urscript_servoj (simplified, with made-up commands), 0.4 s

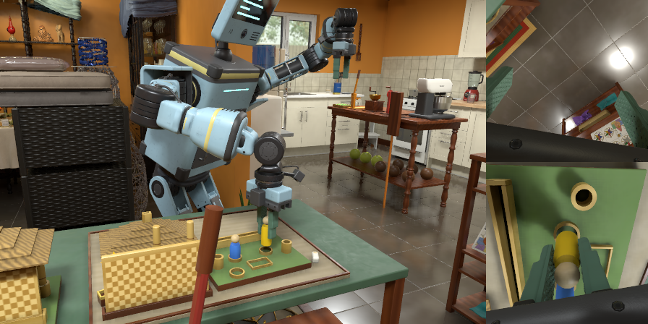R joints 110 60 -104 82 -88 75 -50, 528 -445 82, 0 0 -100, 95 -31 0, 24. L joints 141 42 -84 89 -67 115 -127, 468 251 448, 0 0 -100, 0 100 0, 110. Torso joints 448. Base. Camera 907 -1187 467, -50 83 -25, 85 52 2
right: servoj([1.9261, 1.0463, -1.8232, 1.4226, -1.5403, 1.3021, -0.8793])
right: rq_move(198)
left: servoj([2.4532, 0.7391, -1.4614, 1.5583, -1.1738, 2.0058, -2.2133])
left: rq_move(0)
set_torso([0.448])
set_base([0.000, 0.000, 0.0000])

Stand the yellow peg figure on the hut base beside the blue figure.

right: servoj([1.9130, 1.0460, -1.8245, 1.4204, -1.5446, 1.2864, -0.8767])
right: rq_move(255)
set_base([0.000, 0.000, -0.0002])
